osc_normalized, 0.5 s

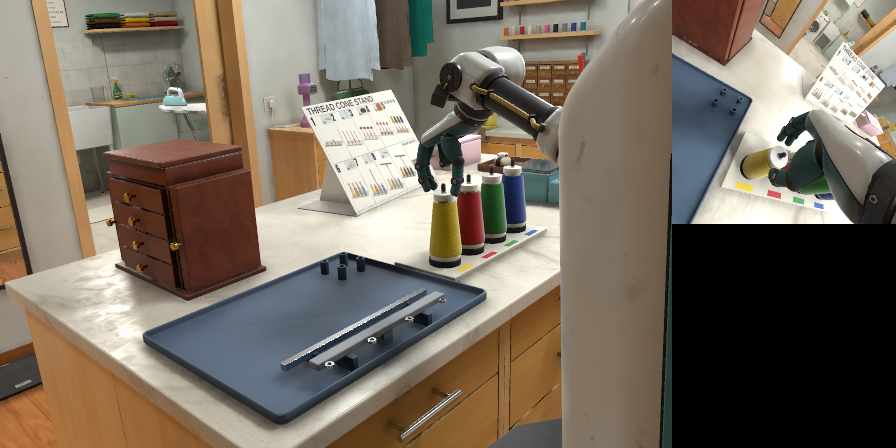R 481 -671 159, 1 0 -100, 94 -34 1, 43, tips 15 15 125, 24 73 126, 7 73 125, -10 42 57, -22 42 52. Base. Camera 36 280 416, 56 -78 -29, -82 -56 -7

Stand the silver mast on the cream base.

[0.006, 0.491, 0.000, -0.091, 0.040, 0.051, 0.06, 0.004, 0.015, 0.000, 0.000, 0.000, 0.000, 0.000, 0.000, 0.000, 0.000, -0.001, 0.040, 0.001, -0.009, 0.025, 0.000, 0.000, 0.000]
